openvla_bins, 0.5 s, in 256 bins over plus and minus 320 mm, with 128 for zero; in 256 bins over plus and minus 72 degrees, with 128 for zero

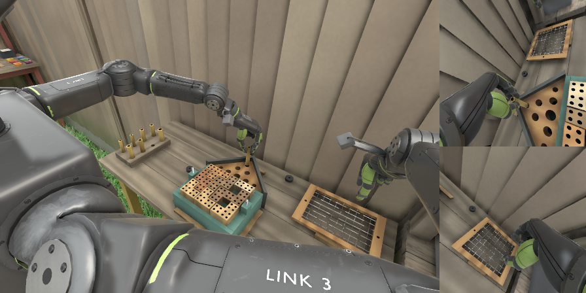R 353 105 536, -1 80 60, 47 -52 71, 24, tips 15 20 124, 15 74 126, 6 44 74, -10 40 66, -22 39 59. L 103 8 743, 4 81 59, -99 11 -8, 5, tips 14 -34 124, 23 -54 125, 6 -55 125, -10 -43 56, -22 -42 51. Base. Camera 593, 1 -80 -60

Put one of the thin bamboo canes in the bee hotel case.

128 128 128 128 128 128 64 128 128 128 128 128 128 128 128 128 128 128 128 128 128 128 128 132 131 128 128 128 0 128 128 128 128 128 128 128 128 128 128 128 128 128 128 128 128 128 128
